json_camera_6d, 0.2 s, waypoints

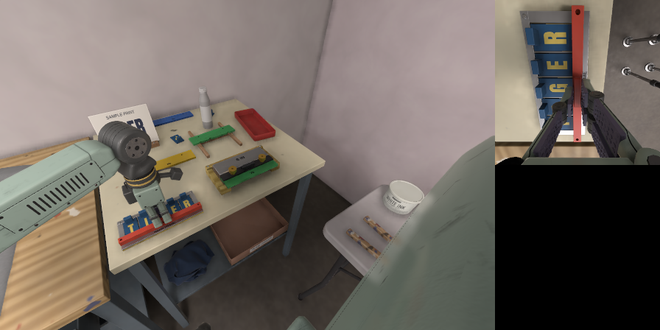R -236 141 552, 0 75 66, 54 56 -63, 11. Camera 515, 0 -75 -66
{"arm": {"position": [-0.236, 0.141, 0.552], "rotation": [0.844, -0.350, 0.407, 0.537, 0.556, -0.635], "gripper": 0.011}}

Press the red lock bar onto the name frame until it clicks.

{"arm": {"position": [-0.236, 0.146, 0.556], "rotation": [0.839, -0.359, 0.409, 0.544, 0.550, -0.633], "gripper": 0.000}}
